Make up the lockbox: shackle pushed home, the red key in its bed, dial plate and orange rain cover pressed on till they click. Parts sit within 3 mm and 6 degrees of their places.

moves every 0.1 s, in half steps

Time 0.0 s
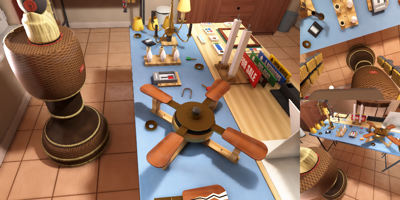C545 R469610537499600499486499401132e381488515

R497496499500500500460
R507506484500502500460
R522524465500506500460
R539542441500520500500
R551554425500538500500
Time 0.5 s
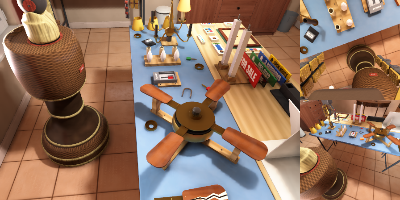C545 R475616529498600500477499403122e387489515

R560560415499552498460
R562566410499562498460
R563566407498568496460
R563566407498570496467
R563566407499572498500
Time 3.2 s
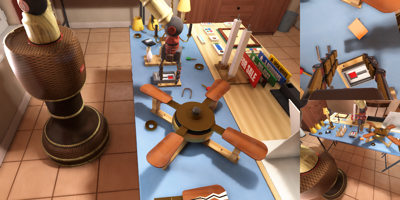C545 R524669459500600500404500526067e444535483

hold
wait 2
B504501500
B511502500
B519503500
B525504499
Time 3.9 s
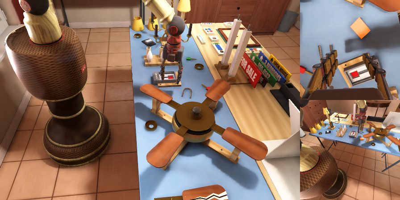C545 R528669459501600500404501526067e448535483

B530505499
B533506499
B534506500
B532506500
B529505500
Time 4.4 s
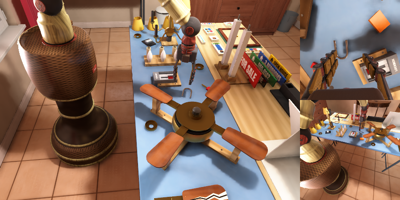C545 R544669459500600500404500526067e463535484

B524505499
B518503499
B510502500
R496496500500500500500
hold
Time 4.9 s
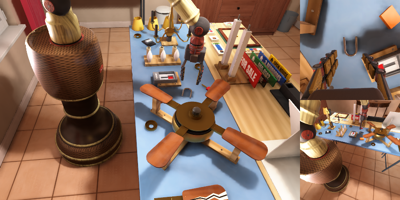C545 R552669460500600500404500527067e471534484

R498496501
hold
hold
hold
hold
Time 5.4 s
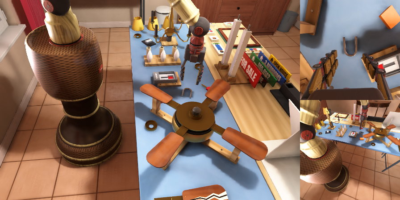C545 R552669460500600500404500527067e471535484

hold
hold
hold
R498514505
R499530509
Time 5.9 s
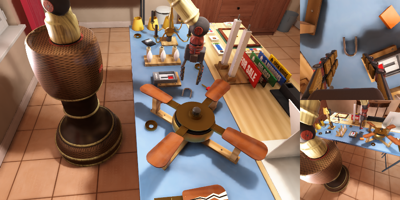C545 R552670460500600500404500527067e472535484

R497544510500498500500
R500546504
R496550502500498500500
R498546501
R498542501
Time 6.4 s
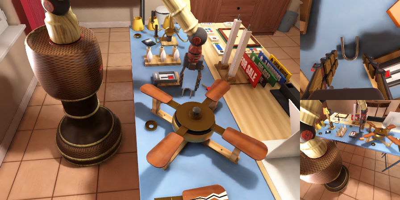C545 R552682461500600500403500525067e476543483

R498536501
R497528499
R497518499499500498476
R497508499
hold
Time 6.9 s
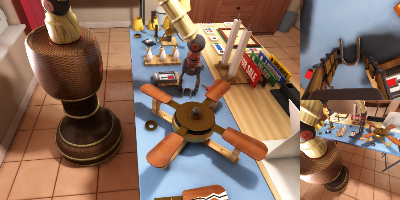C545 R552689461500600500403500525067e478547483

hold
R498500501
hold
hold
hold
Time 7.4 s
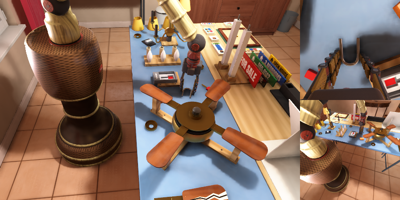C545 R552689461500600500403500525052e478548483

hold
hold
hold
R498502501500500500490
hold
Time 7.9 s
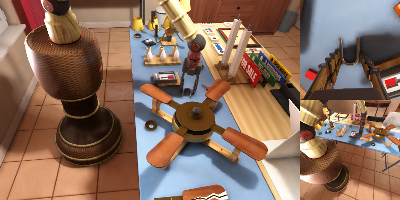C545 R552689461500600500403500525051e478548483

hold
hold
hold
hold
R494480502
R490458502502498499500
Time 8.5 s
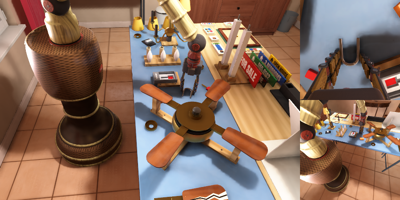C545 R552689461500600500403500525051e478547483

R481430506501492497500
R461420510500480500500
R438424517498456501500
R420438522499434503500
R409454526499420503500
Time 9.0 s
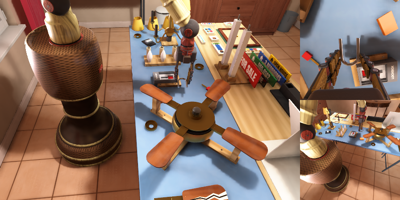C545 R541672464501600500400501497051e467529486

R406468528499416503500
R404478529501414502500
R402486529501414502500
R401494528499414503500
R399502528499414503500
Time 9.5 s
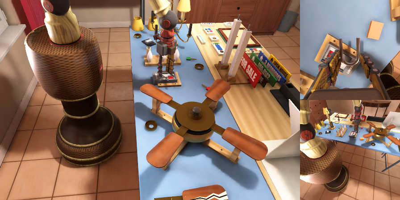C545 R517667472501600500429500430051e453516490

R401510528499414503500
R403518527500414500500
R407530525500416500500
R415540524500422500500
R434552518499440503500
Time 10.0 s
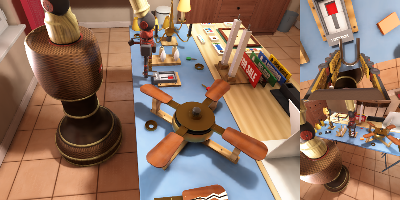C545 R494674479501600500494500400051e445512492

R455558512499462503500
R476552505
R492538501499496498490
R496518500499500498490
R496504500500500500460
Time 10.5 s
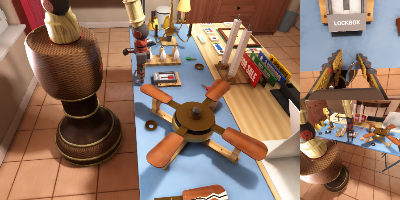C545 R488686481500600500511500401041e450518491

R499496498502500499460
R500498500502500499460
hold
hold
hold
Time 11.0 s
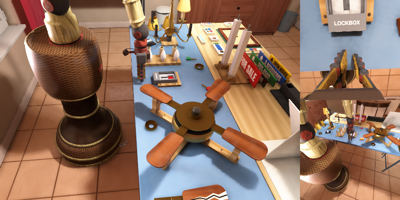C545 R488686481500600500511500401011e451519491

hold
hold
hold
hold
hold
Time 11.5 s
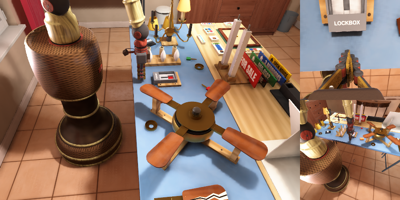C545 R488685481500600500511500401000e451518491

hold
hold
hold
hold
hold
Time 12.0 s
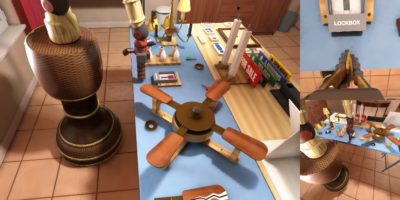C545 R488685481500600500511500401000e451518491

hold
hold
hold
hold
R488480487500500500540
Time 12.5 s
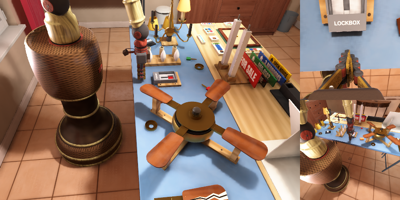C545 R488685481500600500511500401000e451518491

R476466473500500500540
R455466449500500500540
R438482433500500500540
R428494419500500500540
R426498416498502501540
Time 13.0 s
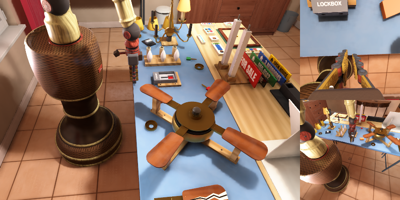C545 R476680468501600501511501401016e441513484

R426498414498502501540
R425498416498500501540
R429498421498500501534
R434498430
R449498443
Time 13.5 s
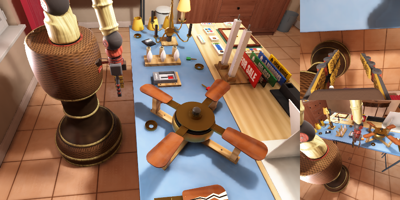C545 R459680448501600501511501401060e431513470

R464498459
R480498478
hold
hold
hold
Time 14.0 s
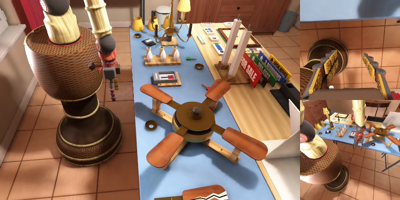C545 R454681443501600500511500401067e428513467

hold
hold
B495494500
R498496501 B487485500
R495496498500500500500 B478475500
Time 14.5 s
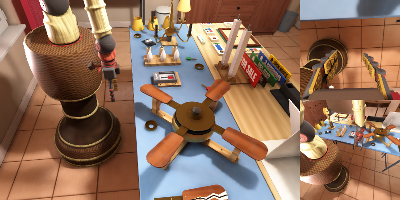C545 R452681441500600500511500401067e425513465

B473468500
B470465499
B472467499
B477473500
B486483500
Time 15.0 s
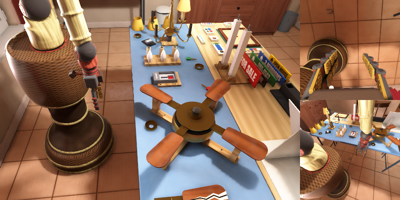C545 R435680426500600500510500401067e410513451

hold
hold
hold
hold
hold
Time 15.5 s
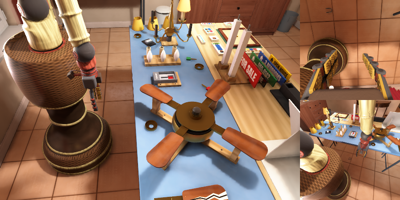C545 R435680426500600500511500401067e408513450

hold
hold
hold
hold
R498500501
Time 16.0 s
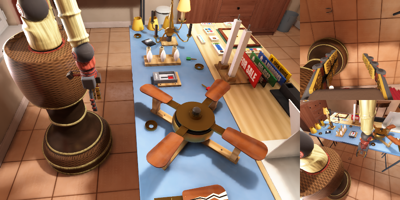C545 R434680425500600500510500401067e408513450

R498510501e502514499
R498522501e502528499
R497534503e501540502
R499540503e504546498
R499550503e508554494
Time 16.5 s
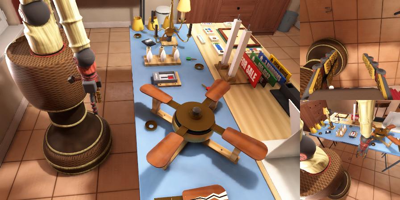C545 R434688425500600500510500401067e409520450

R498550501e508552494
R498546501e506550498
R499544503e504548498
R497540503e503546501
R497540503e502546499
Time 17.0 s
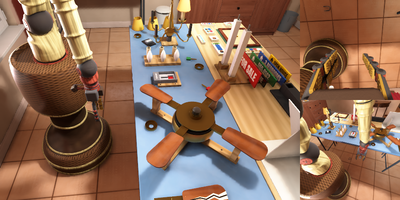C545 R434700425500600500511500401067e409532449

R498538501e500544500
R498542501e504546498
R498538501e502544499
R499540503e504544498
R499538503e502542499
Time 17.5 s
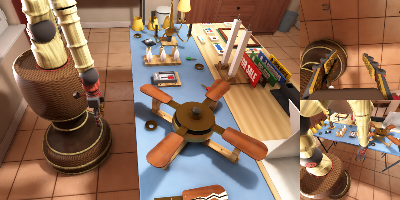C545 R434711425500600500510500401067e409543449

R499540503e504544498
R498536501e502542499
R498536501e502542499
R498534501e502540499
R499534503e502540499
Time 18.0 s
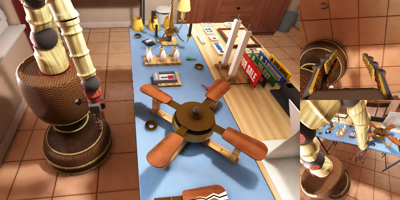C545 R434721425500600500510500401067e409553449

R499534503e502540499
R499536503e502540499
R498534501e502540499
R500530500e501536502
R500522500e496530506
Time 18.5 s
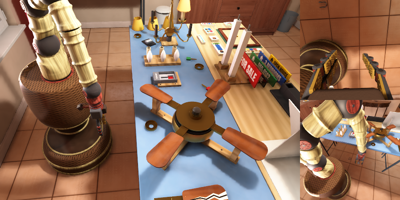C545 R434731425500600500510500401067e409562449

Re498518505
hold
hold
hold
hold
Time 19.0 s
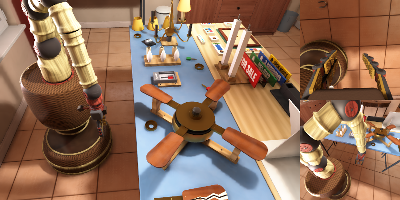C545 R434732425500600500510500401067e408564450

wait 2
R500500500
R505504496500498500500
R511510491
R518516486499496498500
R524522479497494499500
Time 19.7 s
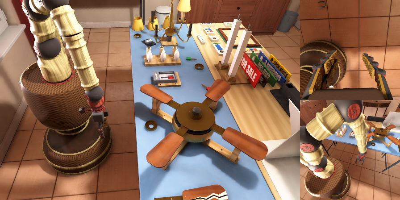C545 R436734423500600500512500401067e410567448

R529530475497490499500
R535536470497490497500
R539542469498490496500
R542548465497488497500
R545556462497486497500
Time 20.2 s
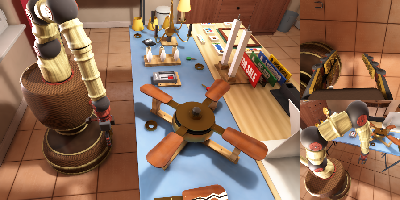C545 R445745415502600499521498402067e419577441

R547564461497484497500
R549572461497484497500
R549578462496482495500
R550584464494482496500
R547590466494482496500
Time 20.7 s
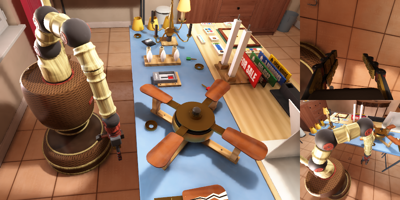C545 R458765405504600497535496406067e429597432

R545596468494480496500
R541600473494480496500
R538602478494478496500
R532604483494478496500
R526606485493480494500
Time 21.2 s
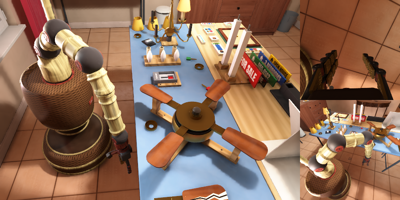C545 R468791399506600494551492414067e438623426

R521606489493480494500
R517604495494480496500
R513602499494478496500
R506598504492480497500
R499594509492480497500
